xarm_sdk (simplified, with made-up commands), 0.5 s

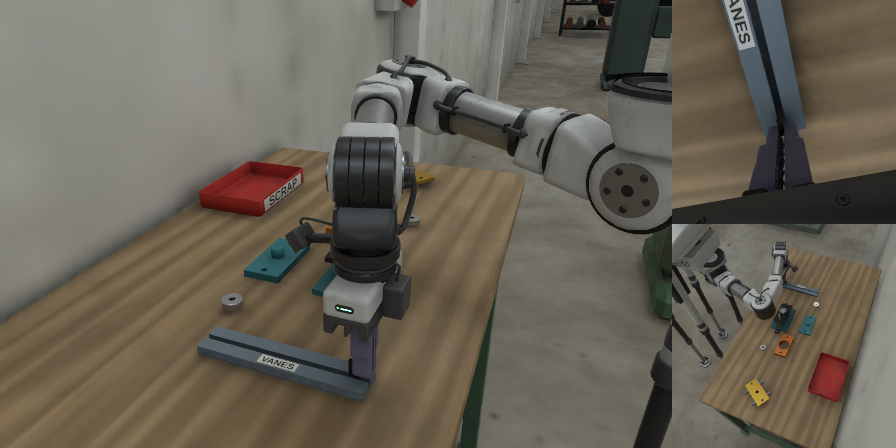R 505 215 918, 0 0 -100, -1 -100 0, 4. Base. Camera 347 662 1316, 35 -83 -43, -92 -38 -2
arm.set_servo_cartesian([505.0, 215.5, 917.8, -179.9, -0.1, -0.6])
arm.set_gripper_position(29)
base.move(0.0, 0.0, 0.0)

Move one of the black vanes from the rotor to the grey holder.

arm.set_servo_cartesian([505.1, 215.7, 908.3, -180.3, 0.2, -0.6])
arm.set_gripper_position(114)
base.move(-0.1, 0.0, 0.0)
